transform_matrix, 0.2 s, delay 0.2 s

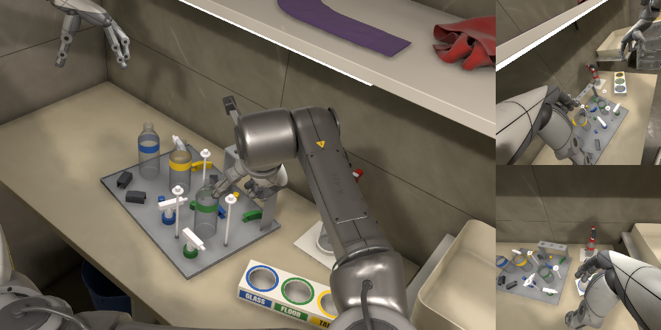R 515 -103 352, -25 48 -84, 93 -10 -34, 66, tips 12 10 134, 26 92 136, 6 92 135, -11 44 72. L 445 286 446, -10 -12 -99, -92 40 5, 104, tips 9 10 133, 25 -112 135, 6 -113 135, -11 -113 131. Base. Camera 29 -606 976, 55 55 -63, 76 -65 10
right matrix: 0.252 0.935 -0.250 0.515 0.868 -0.105 0.485 -0.103 0.427 -0.339 -0.838 0.352; gripper: 0.066; thumb: 0.012 0.010 0.134; index: 0.026 0.092 0.136; middle: 0.006 0.092 0.135; ring: -0.011 0.044 0.072
left matrix: -0.389 -0.916 -0.101 0.445 -0.909 0.400 -0.117 0.286 0.147 0.047 -0.988 0.446; gripper: 0.104; thumb: 0.009 0.010 0.133; index: 0.025 -0.112 0.135; middle: 0.006 -0.113 0.135; ring: -0.011 -0.113 0.131
base: 0.000 0.000 0.000

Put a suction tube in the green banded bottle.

right matrix: 0.008 0.992 -0.123 0.567 0.961 0.026 0.276 -0.040 0.277 -0.121 -0.953 0.311; gripper: 0.035; thumb: 0.014 0.026 0.134; index: 0.026 0.074 0.136; middle: 0.006 0.074 0.135; ring: -0.011 0.043 0.071
left matrix: -0.389 -0.916 -0.102 0.444 -0.909 0.400 -0.118 0.286 0.149 0.047 -0.988 0.446
